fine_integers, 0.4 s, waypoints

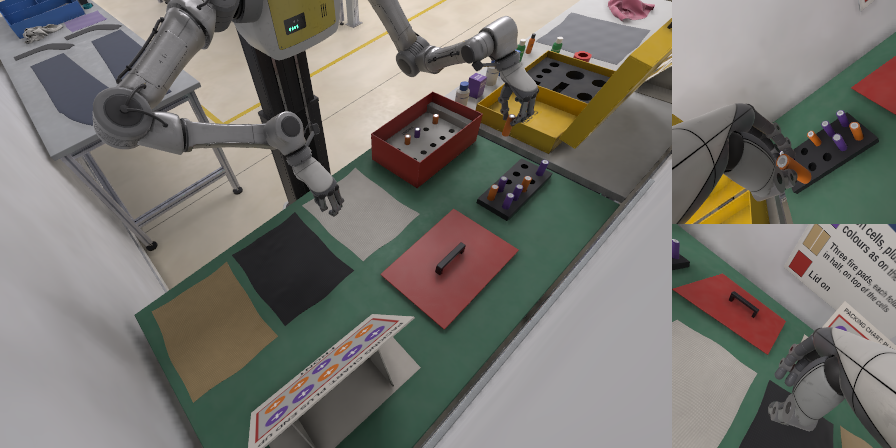R 491 -272 1003, 0 0 -100, 100 1 0, 30, tips 15 27 134, 26 73 135, 6 74 135, -11 43 71. L 650 317 1034, 1 0 -100, -100 -1 -1, 11, tips 16 -38 133, 27 -66 135, 6 -64 134, -11 -47 60. Base. Camera 1033 -598 1727, -52 33 -79, 65 76 -11
49121,-27168,100332,22097,22281,3,2991,1474,2738,13426,2581,7340,13492,634,7358,13503,-1100,4327,7135,65005,31665,103388,-22259,22037,-96,1145,1650,-3763,13331,2659,-6608,13512,628,-6448,13438,-1085,-4683,6018,0,0,0

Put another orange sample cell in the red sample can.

49136,-27177,100329,22092,22275,-1,3007,1415,2692,13426,2584,7343,13490,630,7371,13506,-1098,4327,7144,49169,30017,103274,-22321,22141,-4,0,1649,-5960,12537,2292,-5221,13043,606,-5650,13049,-1083,-4620,6028,1,4,2
